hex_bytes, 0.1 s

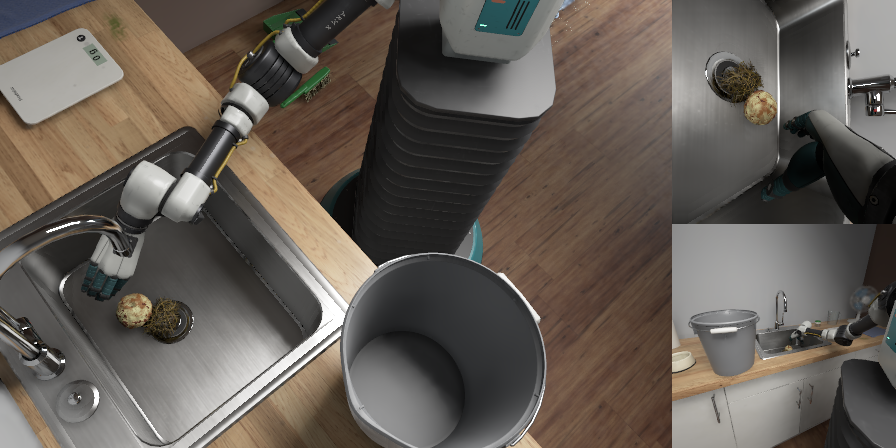R -330 1128 459, -49 86 13, -8 11 -99, 96, tips 15 -9 124, 21 102 126, 4 103 125, -12 103 122, -28 102 103. Camera 1956, 8 89 45, 100 -9 0

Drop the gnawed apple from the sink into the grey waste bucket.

81E82E7D17CF7E37BC0008008008008008008008008008008008008008007F380D
